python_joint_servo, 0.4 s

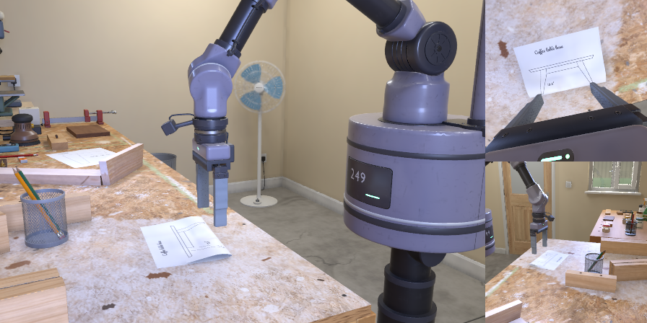R joints 6 51 97 -9 37 -10, 515 -51 59, 0 0 -100, -11 -99 0, 110. Torso joints 261. Camera 863 793 368, -43 -87 -22, -90 44 0
arm.servo_j([0.106, 0.890, 1.695, -0.164, 0.644, -0.166])
arm.gripper.move(0.110)
torso.move(0.261)

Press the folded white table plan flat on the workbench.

arm.servo_j([0.106, 0.702, 1.776, -0.200, 0.772, -0.201])
